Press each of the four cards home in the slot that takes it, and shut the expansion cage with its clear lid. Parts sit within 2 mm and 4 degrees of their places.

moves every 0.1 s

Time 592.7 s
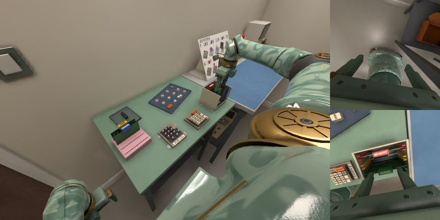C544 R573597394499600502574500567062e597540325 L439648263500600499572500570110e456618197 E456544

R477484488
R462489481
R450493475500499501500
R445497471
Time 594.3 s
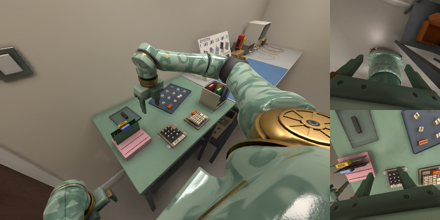C544 R482593347498600503572499570062e555548346 L439648263500600499572500570110e456618197 E456544

R443501470500499501500
R447503472
R453504476
R465505482
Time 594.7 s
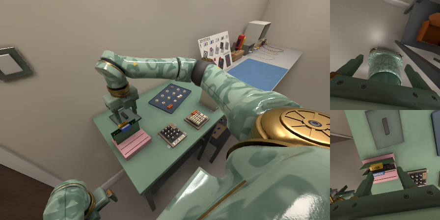C544 R457594334498600503571499570062e531550346 L439648263500600499572500570110e456618197 E456544

R478506489
R491504496
hold
hold
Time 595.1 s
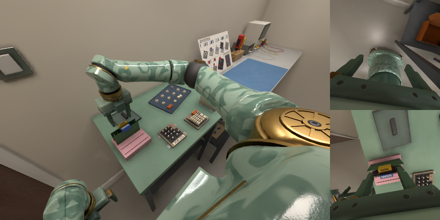C544 R453596332497600503571500570062e525551344 L439648263500600499572500570110e456618197 E456544

hold
hold
R500508499500499501491
R499516499
R499518500501500501500
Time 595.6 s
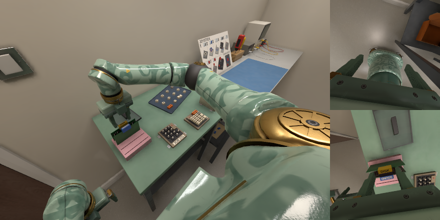C544 R452599332496600503571500571053e525554344 L439648263500600499572500570110e456618197 E456544

R500514500
R500508500
hold
hold
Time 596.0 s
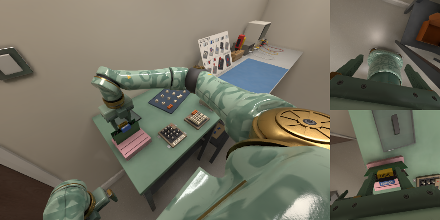C544 R452603332496600504571500571053e526556344 L439648263500600499572500570110e456618197 E456544

R501499499500500500460
R501499499500500500460
R500499500500500500461
hold
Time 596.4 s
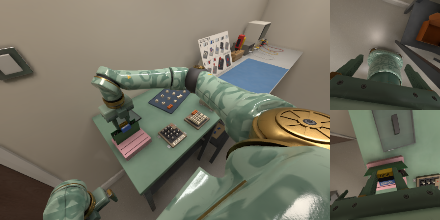C544 R452603332496600504571500571039e526556344 L439648263500600499572500570110e456618197 E456544

hold
hold
R501489499
R501477499
R503463499
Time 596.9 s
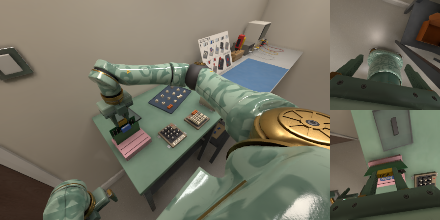C544 R453597332496600504571500571039e526553344 L439648263500600499572500570110e456618197 E456544

R506453501
R517452507
R530459515
R542469523499501499500
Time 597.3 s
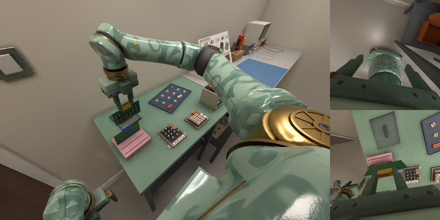C544 R462577336495600504571500571039e532541346 L439648263500600499572500570110e456618197 E456544

R550480528
R554489530
R555496531
R555499532499501499500
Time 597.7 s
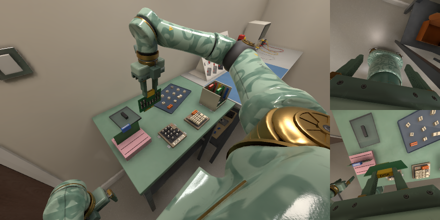C544 R483573348495600503571501570039e555537346 L439648263500600499572500570110e455618197 E456544

R555500532
R555500532500501499500
R555500532500501498500
R556501532
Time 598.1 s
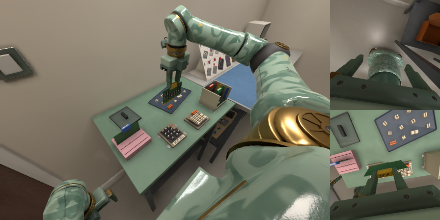C544 R509573364496600502572501569039e575537340 L439648263500600500572500570110e455618197 E456544

R556500532
R556500532500501499500
R556501532
R555501531500501498500
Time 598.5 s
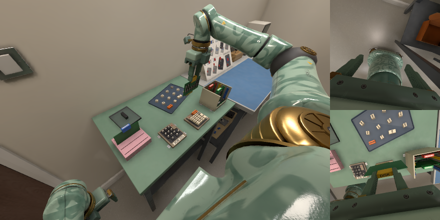C544 R534573378496600501573502568039e587538333 L439648263500600499572500570110e455618197 E456544

R556500532
R556500532
R555501531500501499500
R551503529
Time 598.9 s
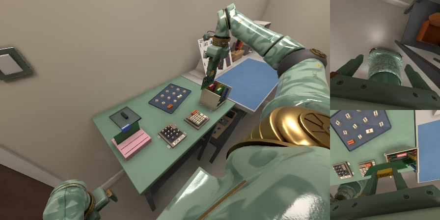C544 R554573390497600500574502568039e591538330 L439648263500600500572500570110e455618197 E456544

R545504526500500498500
R534506519
R521507512
R510504506
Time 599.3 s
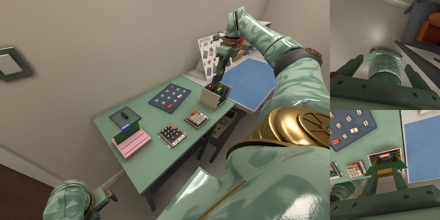C544 R570576399498600500574502568039e590538331 L439648263500600499572500570110e455618197 E456544

hold
hold
hold
R500505499
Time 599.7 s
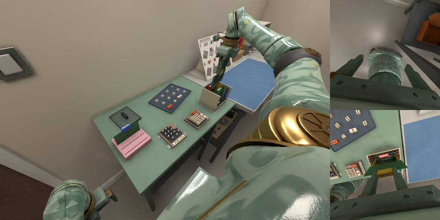C544 R570577399498600500574501568039e589538331 L439648263500600499572500570110e455618197 E456544

R500511499501501501500
R500513500
R500513500
R500512499
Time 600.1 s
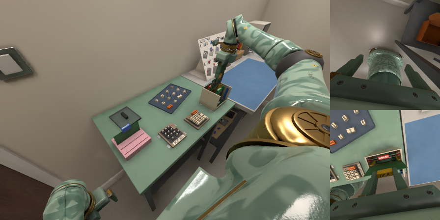C544 R570583399497600501574501567039e591539330 L439648263500600499572500570110e455618197 E456544

R500512499
R500513499
R500514500
R499519500
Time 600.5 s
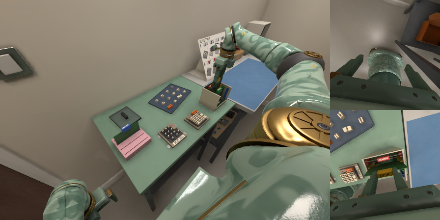C544 R570589400497600501574501567039e592540330 L439648263500600499572500570110e455618197 E456544

R499524499
R500525499
R499523499
R499518499
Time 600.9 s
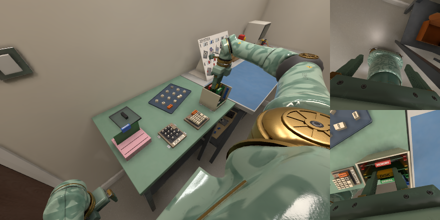C544 R570600399498600501574501567039e592541329 L439648263500600499572500570110e455618197 E456544

R499512499
R499510499
R499510499
R499511499
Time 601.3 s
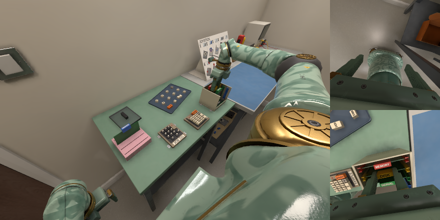C544 R570603400497600502574501567039e591542330 L439648263500600500572500570110e455618198 E456544

R499514499499499500500
R499515499
hold
hold
R500508500499500500500
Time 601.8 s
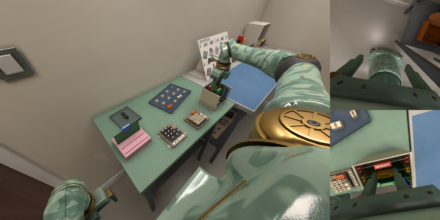C544 R570603401497600502574500567039e591542331 L439648263500600500572500570110e455618198 E456544

R500501500500500500518
R500500500
R500499500
hold
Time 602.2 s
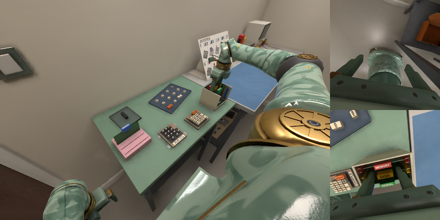C544 R570603400497600502574500567057e592542329 L439648263500600499572500570110e456618197 E456544

hold
hold
R500490500
R498480498500500500505
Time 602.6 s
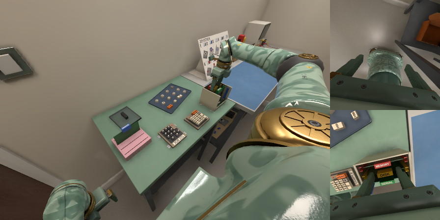C544 R570600400497600502574500567057e592542329 L439648263500600499572500570110e456618197 E456544

R490479493
R480484487
R465489478
R453492471499500500500
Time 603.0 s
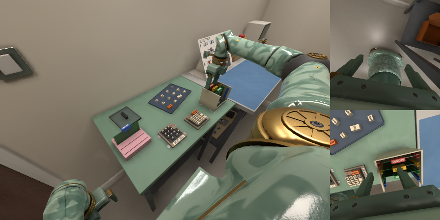C544 R558594392498600502574500567062e594540327 L439648263500600499572500570110e455618197 E456544

R448495467499499499500
R446498466
R445500466498499500500
R445500466
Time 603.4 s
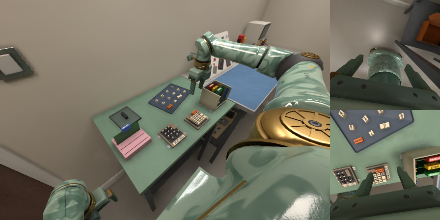C544 R535593377499600501573500568062e591541330 L439648263500600499572500570110e455618197 E456544

R444501466498499500500e479500516
R445500466e474499518 Le501501501
R445499466499499500500
R446500466
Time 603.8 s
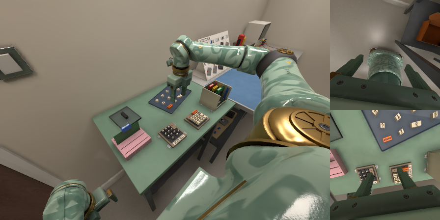C544 R511592362501600500572500569062e580541337 L439648263500600499572500570110e456618197 E456544

R445500466498499500500
R445500466
R446500466499499499500
R447500466
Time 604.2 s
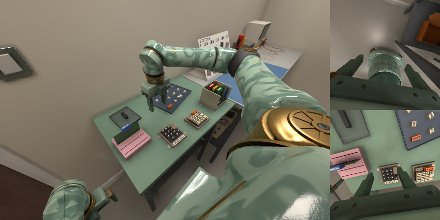C544 R487592347503600499571499570062e561542345 L439648263500600499572500570110e456618197 E456544

R445501466498500500500
R446501467498499500500
R450502469
R456504472
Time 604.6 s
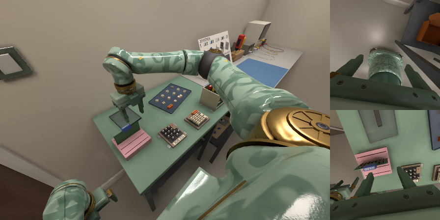C544 R464593333504600497571499571062e536544347 L439648263500600499572500570110e456618197 E456544

R468506479
R481507488
R491504495
hold
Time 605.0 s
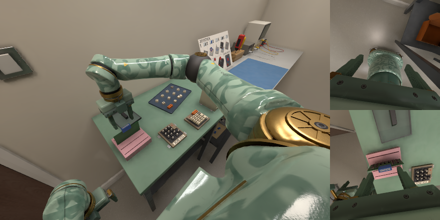C544 R456595328503600497571500571062e525546345 L439648263500600499572500570110e456618197 E456544

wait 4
R500500500
hold
hold
R501509499500500500491
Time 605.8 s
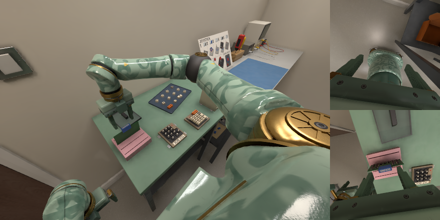C544 R456596328503600497571500571062e525546345 L439648263500600499572500570110e456618197 E456544

R502517498
R502518499
R501514499
R501508499
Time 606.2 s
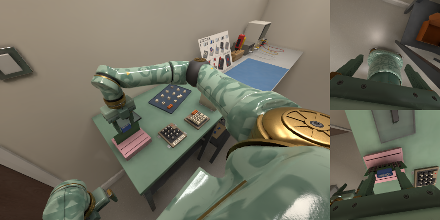C544 R457603328503600497571500571053e526550345 L439648263500600499572500570110e456618197 E456544

hold
hold
R500500500500500500460
R500500500500500500460
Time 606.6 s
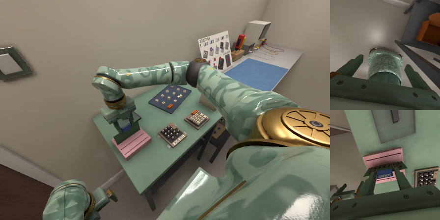C544 R457603328503600497571500571039e526551345 L439648263500600499572500570110e456618197 E456544

R500499499500500500460
R500499499500500500490
R500499499500500500490
R501499499500500500490
hold
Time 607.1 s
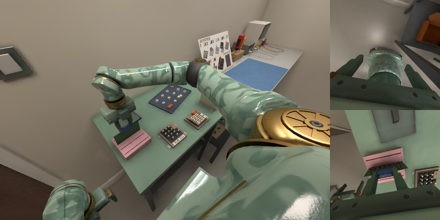C544 R457603328503600497571500571039e526551345 L439648263500600499572500570110e456618197 E456544

R501500500
hold
hold
R500499499
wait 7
